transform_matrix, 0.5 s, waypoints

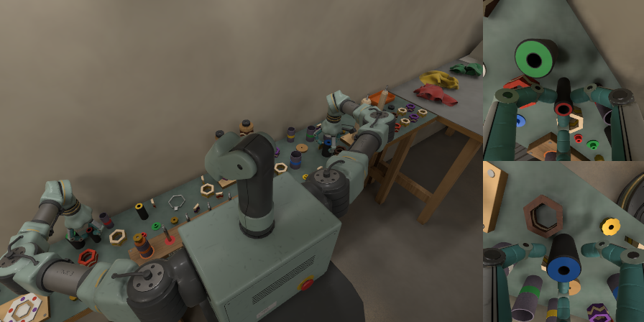R 423 -651 56, 0 0 -100, 1 100 0, 55, tips 0 -35 137, 31 18 137, -31 18 137. L 567 399 55, 0 0 -100, 98 -18 0, 22, tips 0 19 132, 16 -9 132, -16 -9 132. Base. Camera -230 152 924, 64 -33 -69, -52 -85 -7
right matrix: -1.000 0.011 -0.004 0.423 0.011 1.000 0.002 -0.651 0.004 0.002 -1.000 0.056; gripper: 0.055; thumb: 0.000 -0.035 0.137; index: 0.031 0.018 0.137; middle: -0.031 0.018 0.137
left matrix: 0.184 0.983 -0.002 0.567 0.983 -0.184 0.005 0.399 0.004 -0.003 -1.000 0.055; gripper: 0.022; thumb: 0.000 0.019 0.132; index: 0.016 -0.009 0.132; middle: -0.016 -0.009 0.132
base: 0.000 0.000 0.000

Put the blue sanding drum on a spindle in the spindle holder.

right matrix: -1.000 0.010 -0.004 0.423 0.010 1.000 0.002 -0.651 0.004 0.002 -1.000 0.056; gripper: 0.042; thumb: 0.000 -0.030 0.133; index: 0.024 0.014 0.133; middle: -0.025 0.014 0.133
left gripper: 0.005; thumb: 0.000 0.014 0.129; index: 0.008 -0.005 0.128; middle: -0.008 -0.005 0.127
